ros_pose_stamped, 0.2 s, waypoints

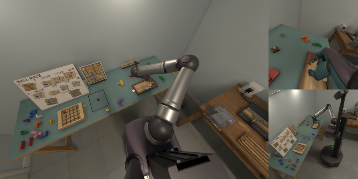R 573 -86 95, 32 0 -95, 4 -100 1, 14, tips 15 27 124, 15 67 126, 7 44 74, -10 40 66, -21 39 59. Base. Camera 11 138 790, 53 -11 -84, -21 -98 0
pose: {position: {x: 0.5728, y: -0.0858, z: 0.0951}, orientation: {x: 0.987, y: 0.021, z: 0.161, w: 0.001}}
gripper: {position: 0.0135}
thumb: {thumb_x: 0.0147, thumb_y: 0.0268, thumb_z: 0.1244}
index: {index_x: 0.0153, index_y: 0.0670, index_z: 0.1257}
middle: {middle_x: 0.0066, middle_y: 0.0437, middle_z: 0.0739}
ring: {ring_x: -0.0099, ring_y: 0.0403, ring_z: 0.0659}
little: {little_x: -0.0213, little_y: 0.0390, little_z: 0.0594}
base: {forward: 0.0000, left: 0.0000, turn_left: 0.000}

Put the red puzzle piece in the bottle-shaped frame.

pose: {position: {x: 0.6025, y: -0.0688, z: 0.0954}, orientation: {x: 0.972, y: 0.166, z: 0.164, w: -0.026}}
gripper: {position: 0.0139}
thumb: {thumb_x: 0.0148, thumb_y: 0.0264, thumb_z: 0.1244}
index: {index_x: 0.0152, index_y: 0.0672, index_z: 0.1257}
middle: {middle_x: 0.0066, middle_y: 0.0429, middle_z: 0.0730}
ring: {ring_x: -0.0099, ring_y: 0.0405, ring_z: 0.0660}
little: {little_x: -0.0210, little_y: 0.0389, little_z: 0.0593}
